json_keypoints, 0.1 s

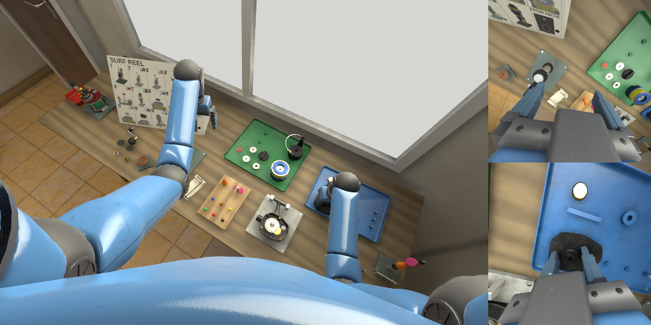R 442 -272 26, 11 -4 -99, 7 -100 5, 44. L 616 235 217, 0 0 -100, 0 -100 0, 94. Base. Camera 95 8 896, 48 6 -87, 12 -99 0
{"right": {"points": [428.4, -266.3, 145.4, 439.4, -239.6, 24.6, 443.6, -303.5, 27.9]}, "left": {"points": [615.6, 235.0, 337.2, 615.5, 178.0, 217.1, 615.6, 292.0, 217.2]}, "base": [0.0, 0.0, 0.000]}

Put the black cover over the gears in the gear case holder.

{"right": {"points": [427.5, -265.3, 145.1, 439.9, -259.5, 25.3, 441.5, -283.6, 26.7]}, "left": {"points": [615.7, 234.9, 337.1, 615.6, 177.9, 217.1, 615.7, 291.9, 217.1]}, "base": [0.0, -0.1, 0.000]}
